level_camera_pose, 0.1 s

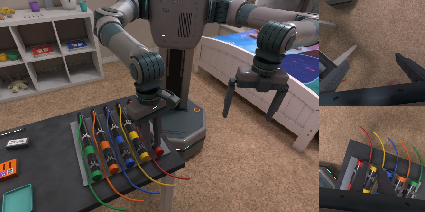R -14 500 433, 5 100 -8, -77 -1 -64, 26. L 295 442 509, 0 100 0, 99 0 -13, 128. Camera 1325, 1 63 78, 100 -1 0
R496625358505600492423499436026 L574611377500600500599500487128

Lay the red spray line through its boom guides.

R499631356504599490412499453026 L574610377500600500599500487128
